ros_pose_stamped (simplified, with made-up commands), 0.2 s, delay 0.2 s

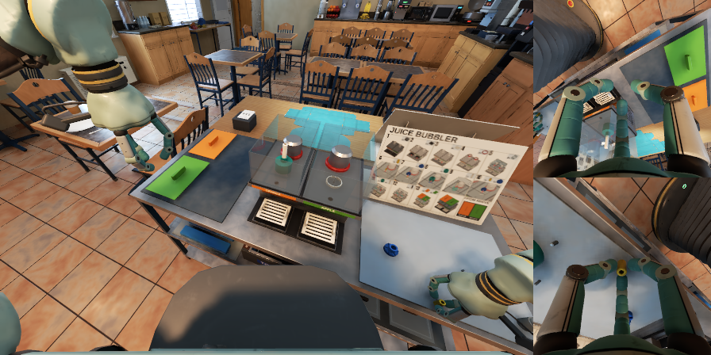R 196 -477 33, 0 0 -100, 21 98 0, 19, tips 0 -17 146, 16 9 147, -15 8 147. L 408 252 365, 0 0 -100, 37 93 0, 30, tips 0 23 147, 20 -11 147, -20 -12 147. Base. Camera 105 -1 616, 70 0 -72, 0 -100 0
right_pose: {position: {x: 0.1961, y: -0.4774, z: 0.0327}, orientation: {x: 0.105, y: 0.994, z: 0.001, w: 0.000}}
right_gripper: {position: 0.0187}
right_thumb: {thumb_x: 0.0000, thumb_y: -0.0165, thumb_z: 0.1465}
right_index: {index_x: 0.0157, index_y: 0.0092, index_z: 0.1466}
right_middle: {middle_x: -0.0152, middle_y: 0.0084, middle_z: 0.1466}
left_pose: {position: {x: 0.4083, y: 0.2519, z: 0.3646}, orientation: {x: 0.190, y: 0.982, z: 0.000, w: 0.002}}
left_gripper: {position: 0.0300}
left_thumb: {thumb_x: 0.0000, thumb_y: 0.0229, thumb_z: 0.1469}
left_index: {index_x: 0.0200, index_y: -0.0114, index_z: 0.1469}
left_middle: {middle_x: -0.0199, middle_y: -0.0115, middle_z: 0.1467}
base: {forward: 0.0000, left: 0.0000, turn_left: 0.000}

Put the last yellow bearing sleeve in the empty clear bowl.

right_pose: {position: {x: 0.1957, y: -0.4769, z: 0.0297}, orientation: {x: 0.105, y: 0.994, z: 0.001, w: 0.002}}
right_gripper: {position: 0.0000}
right_thumb: {thumb_x: 0.0000, thumb_y: -0.0099, thumb_z: 0.1465}
right_index: {index_x: 0.0101, index_y: 0.0055, index_z: 0.1467}
right_middle: {middle_x: -0.0091, middle_y: 0.0057, middle_z: 0.1467}
left_pose: {position: {x: 0.4079, y: 0.2521, z: 0.3648}, orientation: {x: 0.190, y: 0.982, z: 0.000, w: 0.003}}
left_gripper: {position: 0.0298}
left_thumb: {thumb_x: 0.0000, thumb_y: 0.0230, thumb_z: 0.1470}
left_index: {index_x: 0.0195, index_y: -0.0117, index_z: 0.1470}
left_middle: {middle_x: -0.0203, middle_y: -0.0111, middle_z: 0.1468}
